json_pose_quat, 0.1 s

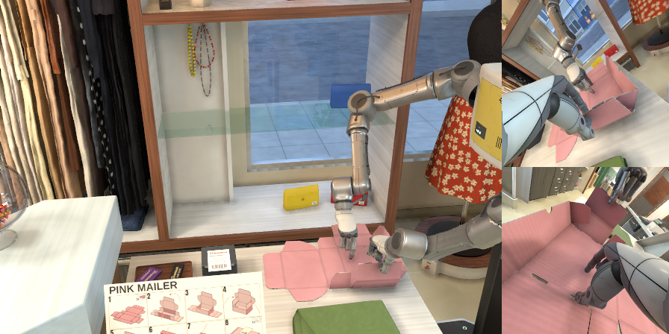R 529 -99 18, 0 2 -100, 12 99 2, 28, tips 14 24 134, 16 88 135, 7 47 78, -11 44 70. L 514 134 124, 13 -17 -98, -4 98 -18, 0, tips 17 -35 122, 21 -49 121, 7 -48 67, -11 -47 60. Base. Camera 1058 1336 1118, -11 -89 -45, -99 13 -3
{"right": {"position": [0.529, -0.099, 0.018], "rotation": [0.002, -0.061, -0.998, -0.011], "gripper": 0.028, "thumb": [0.014, 0.024, 0.134], "index": [0.016, 0.088, 0.135], "middle": [0.007, 0.047, 0.078], "ring": [-0.011, 0.044, 0.070]}, "left": {"position": [0.514, 0.134, 0.124], "rotation": [0.063, -0.028, 0.994, -0.089], "gripper": 0.000, "thumb": [0.017, -0.035, 0.122], "index": [0.021, -0.049, 0.121], "middle": [0.007, -0.048, 0.067], "ring": [-0.011, -0.047, 0.060]}, "base": [0.000, 0.000, 0.000]}

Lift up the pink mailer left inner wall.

{"right": {"position": [0.530, -0.097, 0.015], "rotation": [0.002, -0.063, -0.998, -0.011], "gripper": 0.024, "thumb": [0.014, 0.027, 0.133], "index": [0.016, 0.087, 0.135]}, "left": {"position": [0.516, 0.136, 0.123], "rotation": [0.062, -0.026, 0.994, -0.088], "thumb": [0.017, -0.046, 0.119], "index": [0.023, -0.039, 0.114]}}
